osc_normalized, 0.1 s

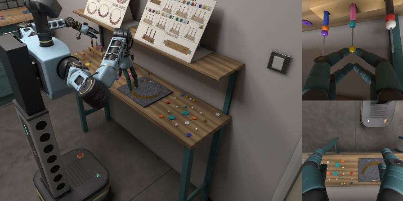R 251 -350 1072, 0 0 -100, 0 100 0, 112, tips 19 -66 131, 19 66 131, -19 66 131, -19 -66 131. L 596 473 970, 81 -24 -54, 28 96 -1, 9, tips 18 12 131, 19 -13 131, -19 -6 129, -19 8 129. Base. Camera -359 -1208 1706, 55 60 -58, 74 -67 1

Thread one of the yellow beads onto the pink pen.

[0.000, 0.000, 0.000, 0.000, 0.000, 0.000, -1.00, 0.000, 0.000, 0.000, 0.000, 0.000, 0.000, 0.000, 0.000, 0.000, 0.000, 0.000, 0.000, 0.001, 0.000, -0.045, 0.000, 0.000, 0.000, 1.00, 0.000, 0.000, 0.000, 0.000, 0.000, 0.000, 0.000, 0.000, 0.000, 0.000, 0.000, 0.000, 0.000, 0.000, 0.000]
